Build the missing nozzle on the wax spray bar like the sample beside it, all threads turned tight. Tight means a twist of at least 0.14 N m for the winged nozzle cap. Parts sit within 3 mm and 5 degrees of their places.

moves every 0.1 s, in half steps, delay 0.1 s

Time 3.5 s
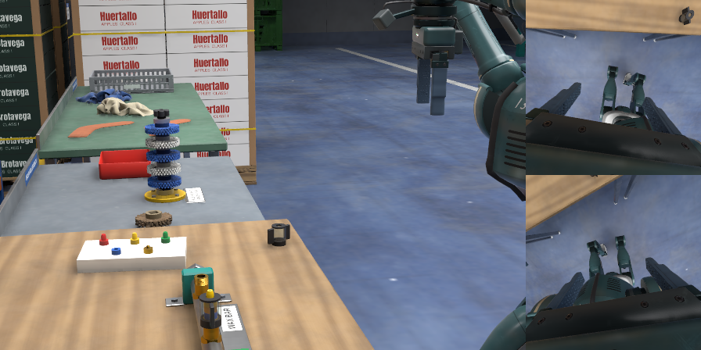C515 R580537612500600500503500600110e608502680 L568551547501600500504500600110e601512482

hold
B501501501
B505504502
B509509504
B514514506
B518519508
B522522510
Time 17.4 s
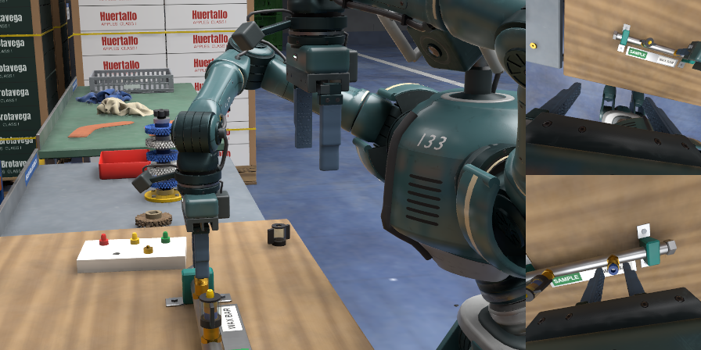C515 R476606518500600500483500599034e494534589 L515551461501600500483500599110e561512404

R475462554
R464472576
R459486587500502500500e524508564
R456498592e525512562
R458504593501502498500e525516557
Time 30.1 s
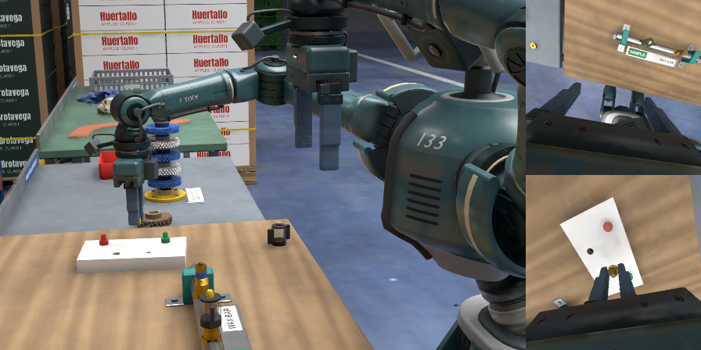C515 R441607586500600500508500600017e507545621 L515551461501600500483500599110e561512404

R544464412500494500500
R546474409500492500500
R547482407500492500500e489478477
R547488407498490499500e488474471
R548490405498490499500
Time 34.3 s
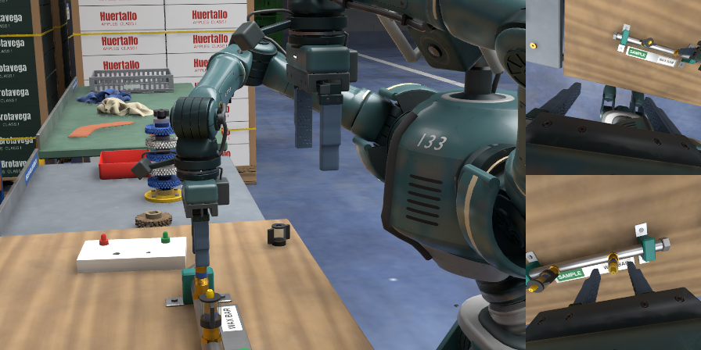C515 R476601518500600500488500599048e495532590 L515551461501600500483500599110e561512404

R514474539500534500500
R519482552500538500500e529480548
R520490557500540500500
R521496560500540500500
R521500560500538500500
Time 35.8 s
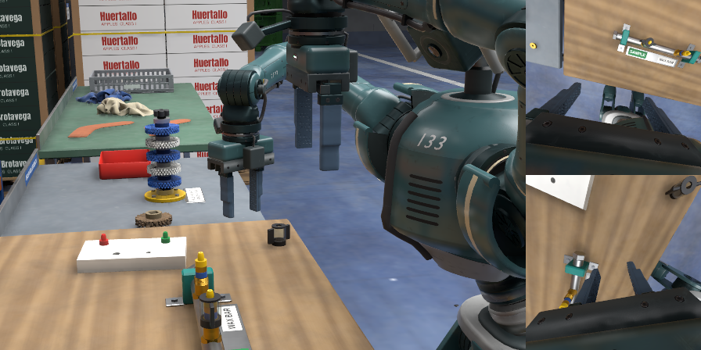C515 R492598563500600500581500558048e524541633 L515551461501600501483500599110e561512404

R521506560502538501500
R522506558503538499500
R521508560501540498500
R521508560500540500500
R521508560502538501500
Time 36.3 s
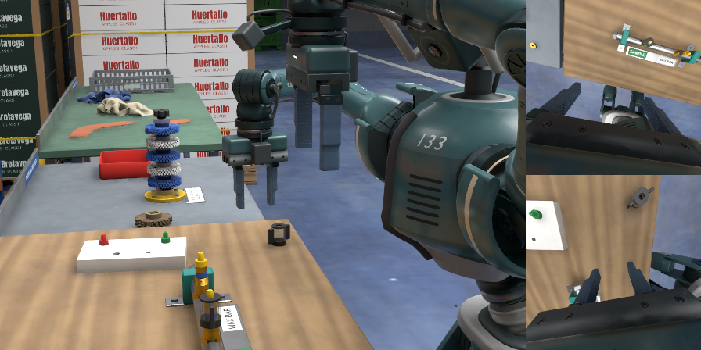C515 R498600580500600499597500524048e539557644 L515551461501600501483500599110e561512404

R521508560502538501500
R522512558501538498500
R521516556501538498500e553554506
R520520557501538498500e562546506
R521522556502538501500e563534500
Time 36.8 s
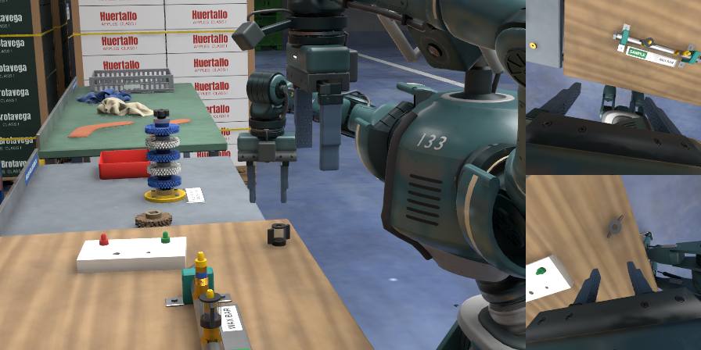C515 R504603595500600500599500488048e555574647 L515551461501600501483500599110e561512404

R519528552502540501500e564524498
R517532547500538500500e560512497
R512534533501538498500e549498500
R507532521502538501500e534486499
R504526511502538501500e522482500
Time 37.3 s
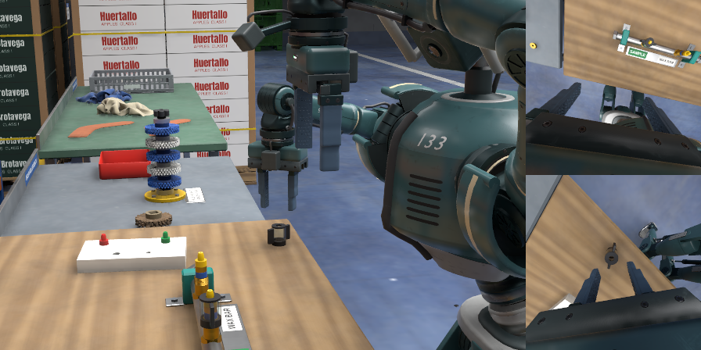C515 R508611607500600500588500453048e569576646 L515551461501600500483500599110e561512404

R502518505500538500500
R499512502500538500500
R500510500500538500500
R501506498500530500500
R501504498500522500500
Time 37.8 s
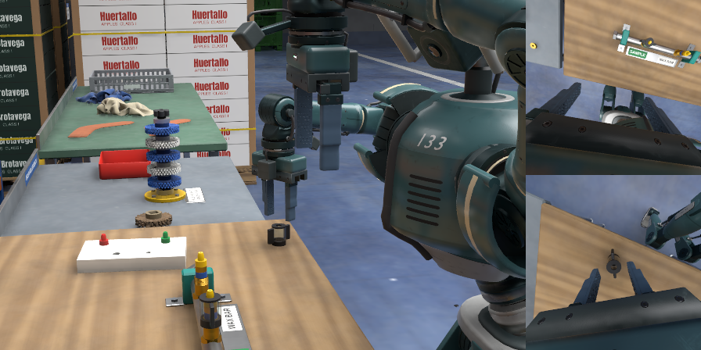C515 R508615608500600500566500425048e571574646 L515551461501600500483500599110e561512404

hold
hold
R500500500500500500500
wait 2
R498510499
R496522498
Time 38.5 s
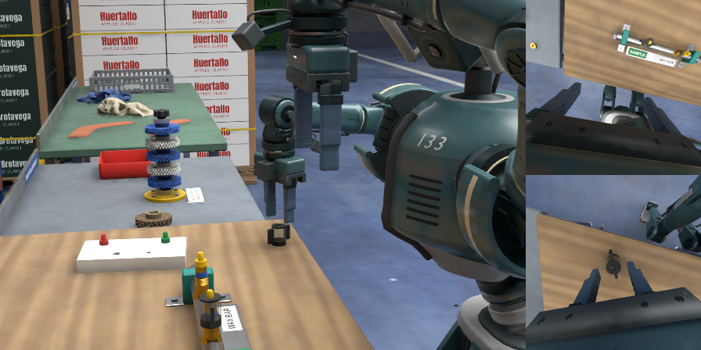C515 R508616608500600500560500420048e571574646 L515551461501600500483500599110e561512404

R496532498
R498534499e503504499
R500528500
R500520500
R500514500
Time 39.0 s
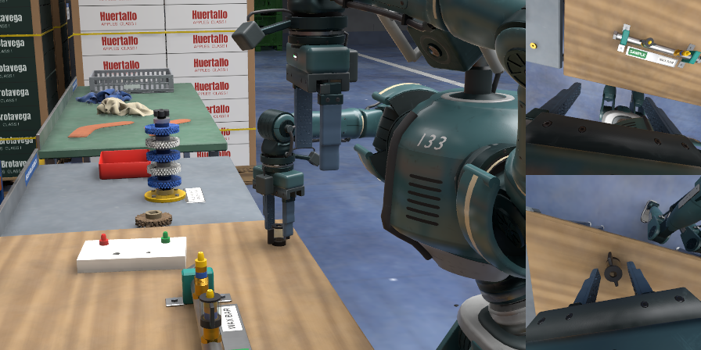C515 R507624608500600500561500420048e572574646 L515551461501600500483500599110e561512404

R500508500
hold
hold
R500500500502500501467
hold
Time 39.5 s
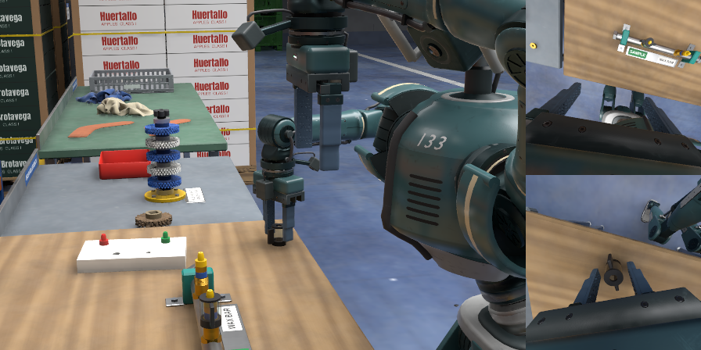C515 R508625608500600500560500420048e572574646 L515551461501600500483500599110e561512404

hold
hold
hold
hold
hold
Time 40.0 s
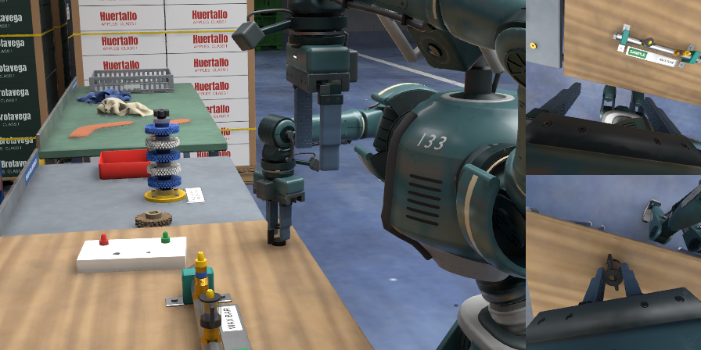C515 R508625608500600500561500420028e572574646 L515551461501600500483500599110e561512404

hold
R498482499
R498462495
R494438481498498499500
R487422464498492499500
R478424442500488500500
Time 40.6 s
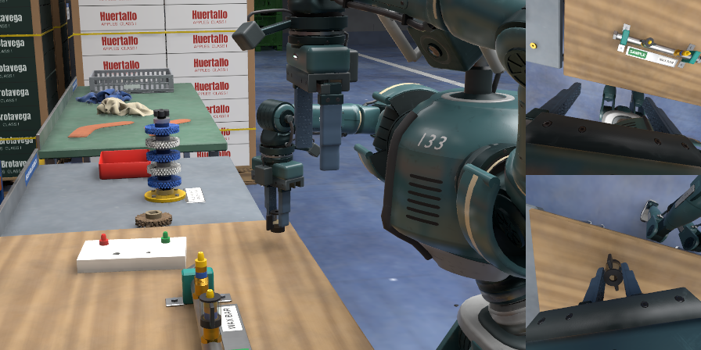C515 R506613604500600500563500422028e566572647 L515551461501600500483500599110e561512404

R472436423500484500500
R467450410500478500500
R465462402500474500500
R464472399498470499500
R464478399498466499500e389446453
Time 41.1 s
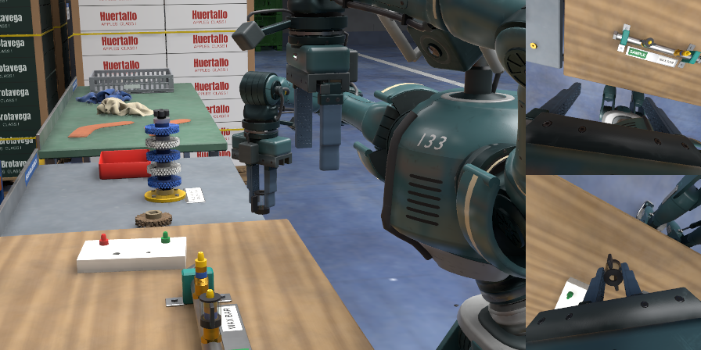C515 R498600580500600501578500437028e535560643 L515551461501600500483500599110e561512404

R464480399497466501500e400444445
R464480399499464502500
R464482399500464500500
R464482399498464499500
R465482397497464501500
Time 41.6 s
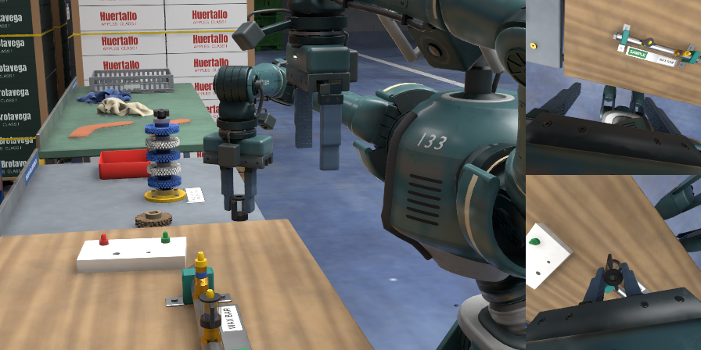C515 R488594552501600501594500467028e509547623 L515551461501600500483500599110e561512404

R465482397499464502500e434470409
R464486399499466502500e444474407
R464492399499466502500e451484406
R467504405498468499500e458494410
R470516418500472500500e466504420
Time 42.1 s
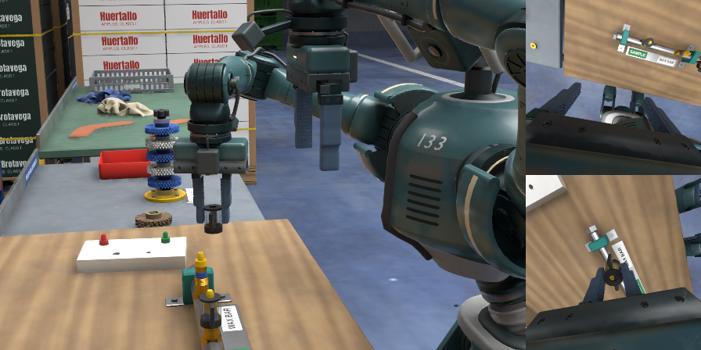C515 R479592525501600501600499499028e493542598 L515551461501600500483500599110e561512404

R480526452499476502500
R493528483499482502500
R498520499497486501500
R499512502500490500500
R499506502500496500500
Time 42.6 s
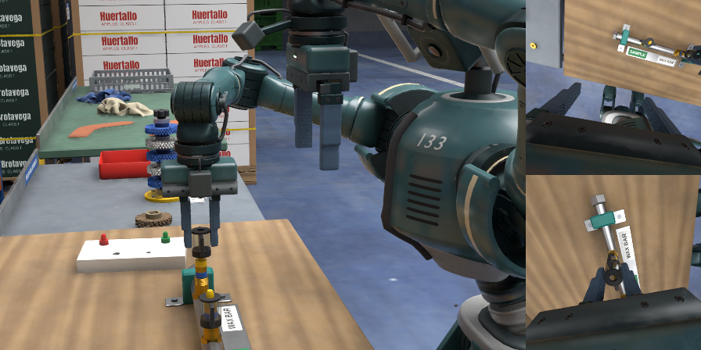C515 R476597518500600500599500515028e490545592 L515551461501600500483500599110e561512404

hold
hold
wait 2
R498502499
R498506499
R500510500
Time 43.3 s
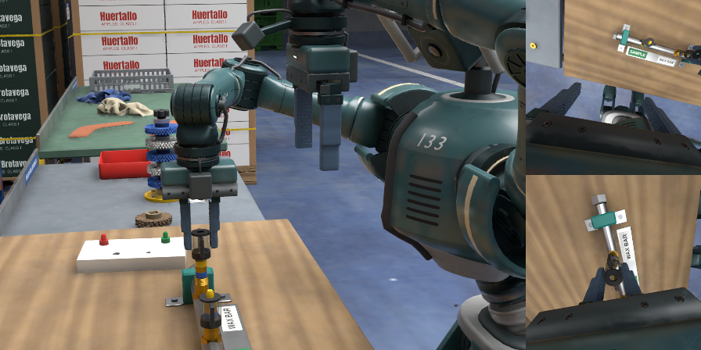C515 R476598518500600500599500515028e490545592 L515551461501600500483500599110e561512404

R500512500
R500512500
R500510500
R500510500
R500512500500498500500
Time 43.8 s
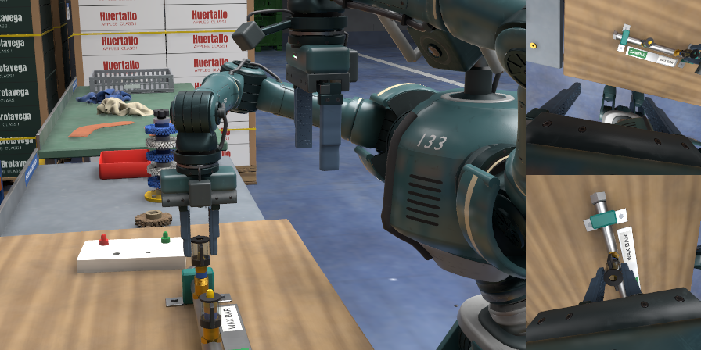C515 R476601518500600500599500515028e490547592 L515551461501600500483500599110e561512404

R499512502
R499510502
R500510500
R501512498
R500512500
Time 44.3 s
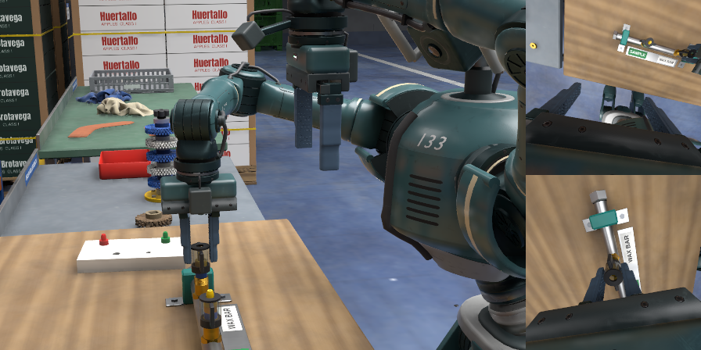C515 R476604518500600500599500516028e489548592 L515551461501600500483500599110e561512404

R500512500
R500510500
R500508500
R500506500
R500502500
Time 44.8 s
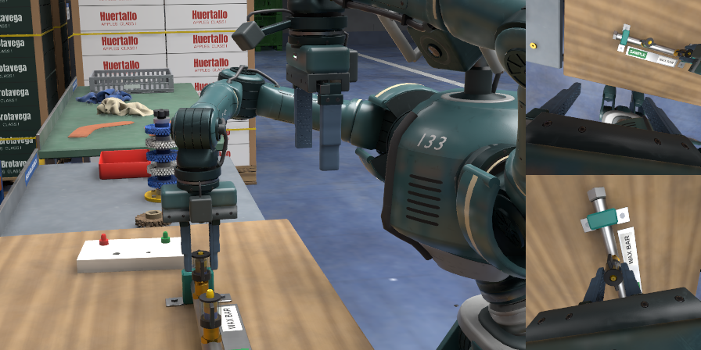C515 R476606518500600500599500516028e489549592 L515551461501600500483500599110e561512404

hold
hold
R500502500500520500500
R500502500500544500500
R500502500500570500500
R500502500500588500500e503486499
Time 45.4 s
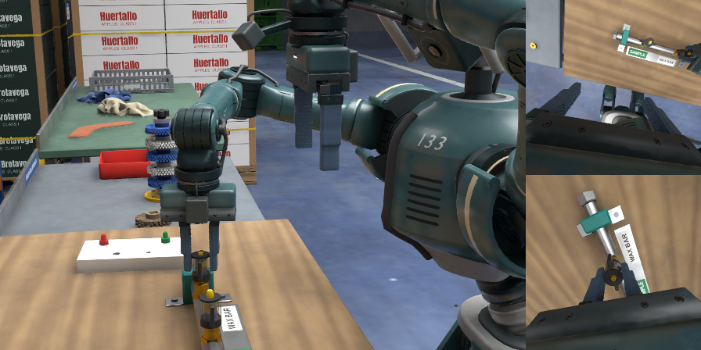C515 R476606518500600500599500486028e489549592 L515551461501600500483500599110e561512404

R500502500500596500500
R500502500500596500500
R500502500500598500500
R500502500499594502500
R500502500499576502500
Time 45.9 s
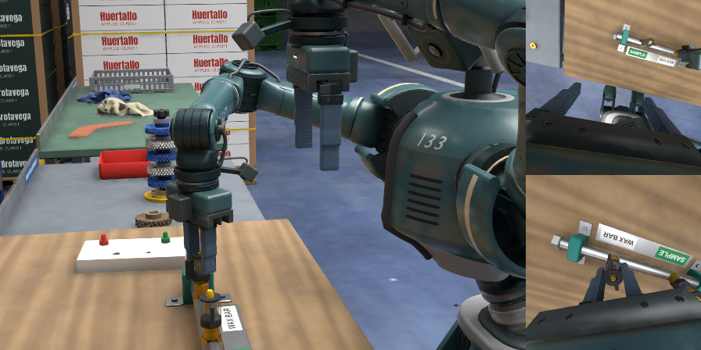C515 R476607518500600500551500414028e490546592 L515551461501600500483500599110e561512404

R500502500500556500500e504486497
R500502500500530500500
hold
hold
R500502500502500501529
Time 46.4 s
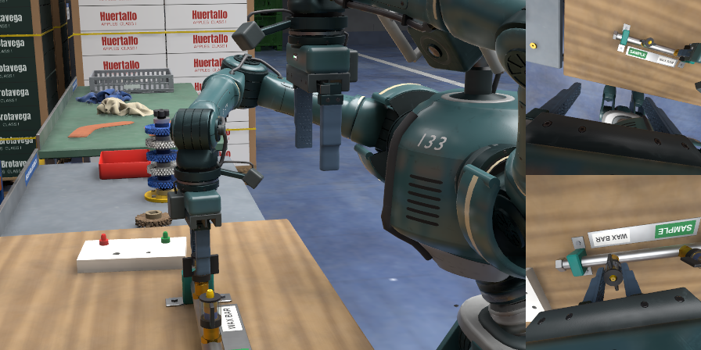C515 R476607518500600500526500404028e490544591 L515551461501600500483500599110e561512404

hold
hold
hold
hold
hold
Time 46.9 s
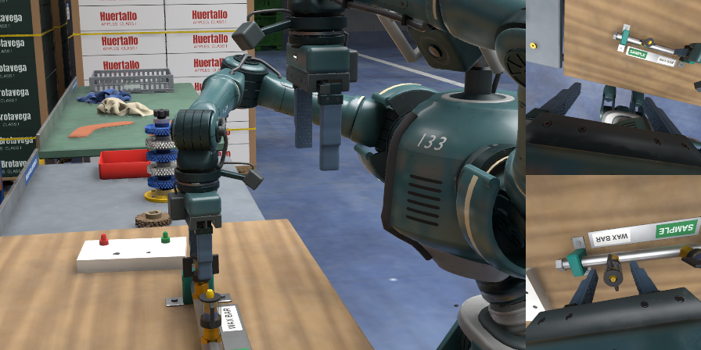C515 R476607518500600500526500403057e490544591 L515551461501600500483500599110e561512404

R504498500500498500500
R526498493500494500500
R547498486500488500500
R549498478500486500500
R539500472498486499500
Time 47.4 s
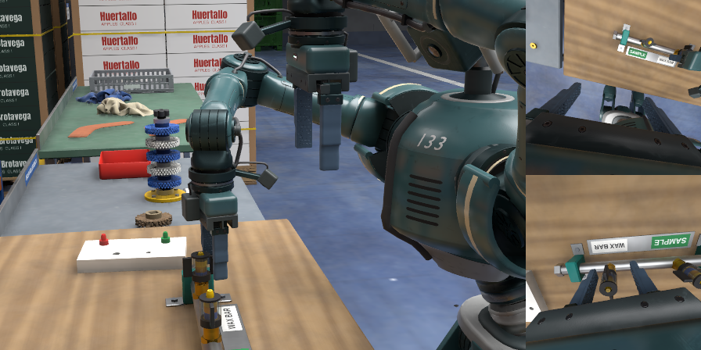C515 R484606515500600501533501406057e490543589 L515551461501600500483500599110e561512404

R522500464498486499500
R507500459500486500500
R488500458500486500500
R471502463500486500500
R461502476500486500500
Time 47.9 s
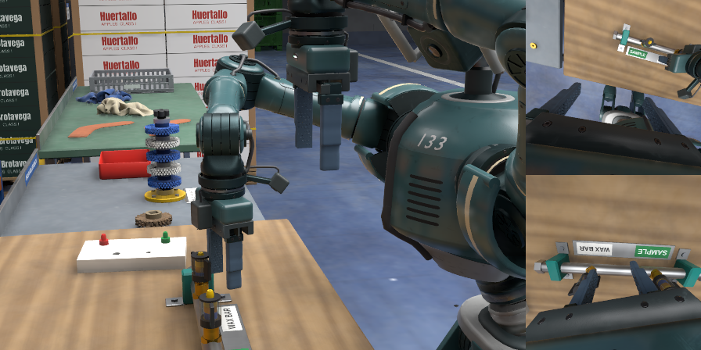C515 R484607505500600500545500411058e488544580 L515551461501600500483500599110e561512404

R455500491500486500500
R456500507500486500500
R462500521500486500500
R478500536500486500500
R493500546499486502500
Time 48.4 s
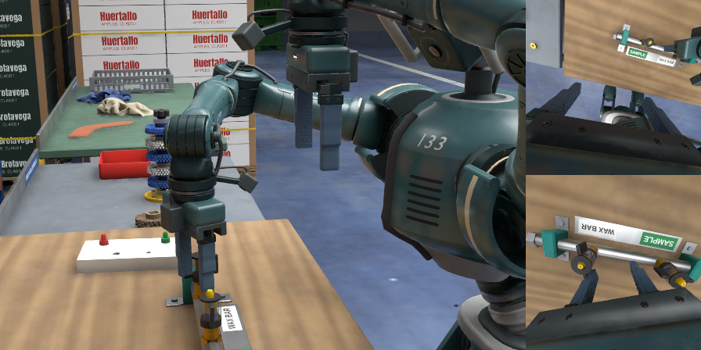C515 R474607508500600500557500418057e488546581 L515551461501600500483500599110e561512404

R510500547499486502500
R524500546500486500500
R539500538500486500500
R549500527500486500500
R549500509501486498500
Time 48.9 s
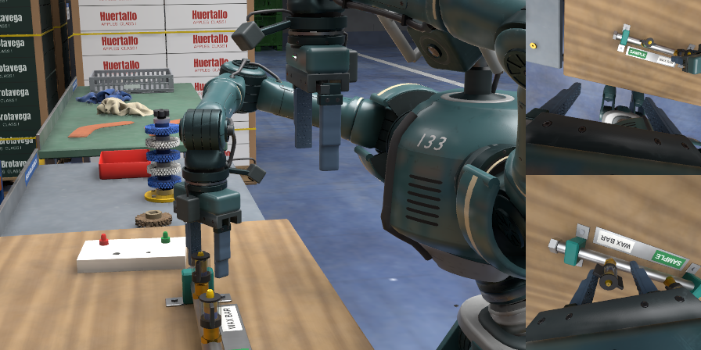C515 R481607519499600499568500426057e490546593 L515551461501600501483500599110e561512404

R547500492501486498500
R537500476501486498500e496488473
R525500463500486500500
R505500455500486500500
R489500454500486500500
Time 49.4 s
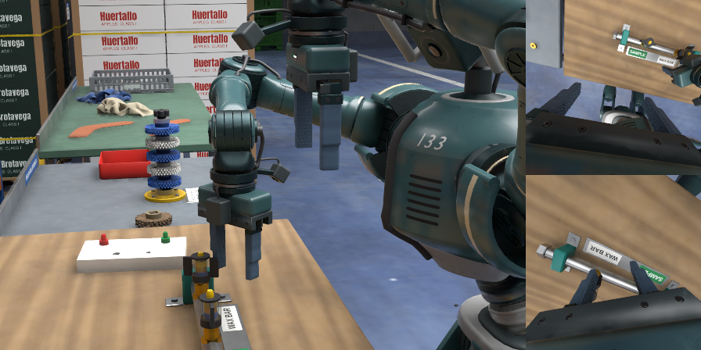C515 R489607512500600500577500436058e489544587 L515551461501600500483500599110e561512404

R474500462500486500500
R463500470500486500500
R457502487500486500500
R457502505500486500500
R463500524500486500500
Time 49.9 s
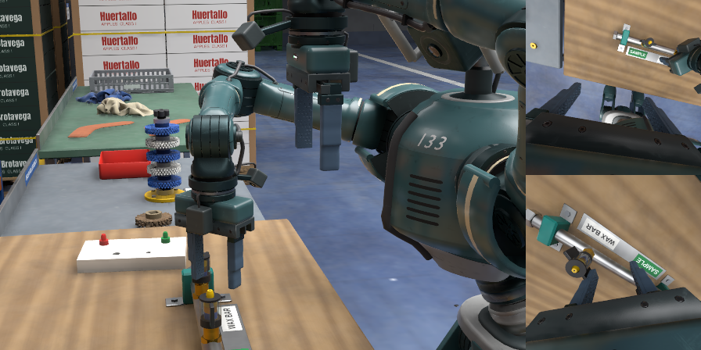C515 R480607507500600501585500447057e487546581 L515551461501600500483500599110e561512404

R475500537499486502500
R489500548499486502500
R504500554500486500500
R520500550500486500500
R531500545500486500500
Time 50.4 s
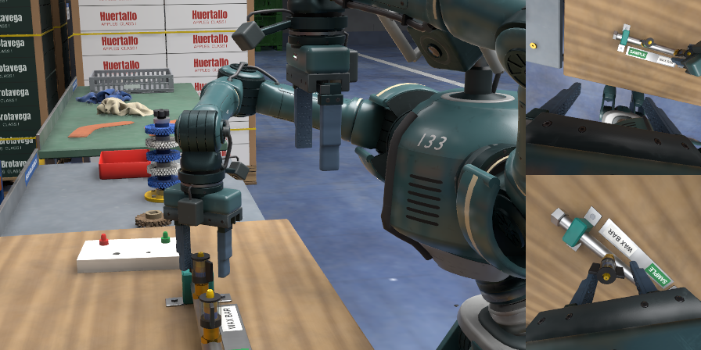C515 R478607519500600500591500459057e490548593 L515551461501600501483500599110e561512404

R541500530500486500500
R546500512501486498500
R542500492503486499500
R536500478502486501500
R525500463500486500500
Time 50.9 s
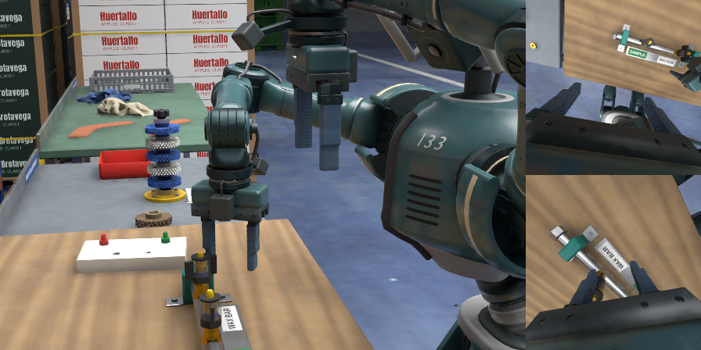C515 R489607521499600500596501472058e491547595 L515551461501600500483500599110e561512404

R510500454498486499500
R492500453500486500500e489494452
R479500458500486500500
R468500470500486500500
R460500486500486500500
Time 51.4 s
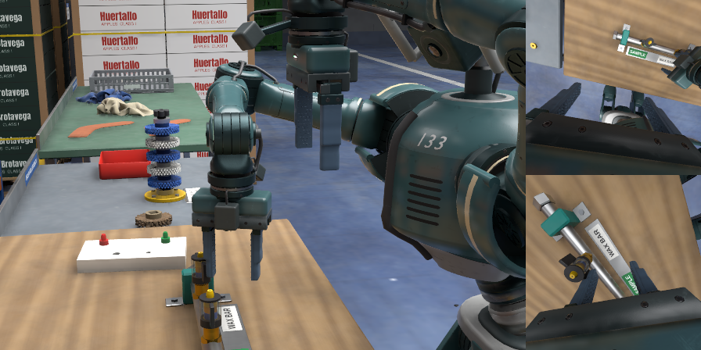C515 R487607510500600501599500484057e488547584 L515551461501600500483500599110e561512404

R459500506498486499500
R461500523498484499500
R469502540500486500500
R479502550502486501500
R497500555502486501500
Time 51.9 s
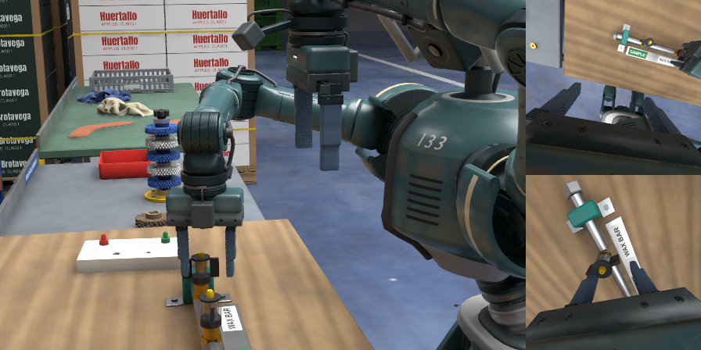C515 R478607517500600500600500498057e489549591 L515551461501600500483500599110e561512404

R512500555500486500500
R525500544500486500500
R535500529500486500500
R541498512500486500500
R543498495500486500500
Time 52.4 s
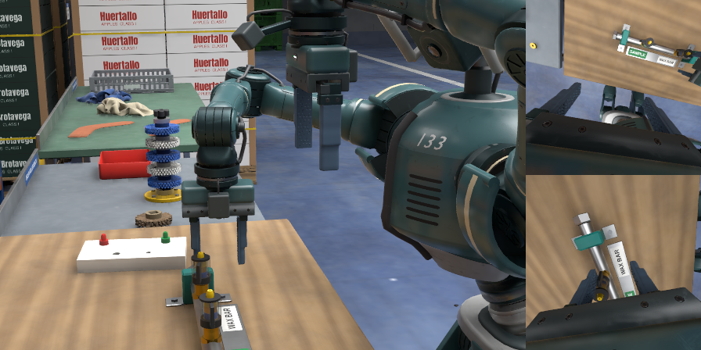C515 R485607526500600500599500512058e492550601 L515551461501600501483500599110e561512404

R537500476500486500500e493490479
R528500463501486498500e488488462
R514500454501486498500
R499500453500486500500
R482502460500486500500
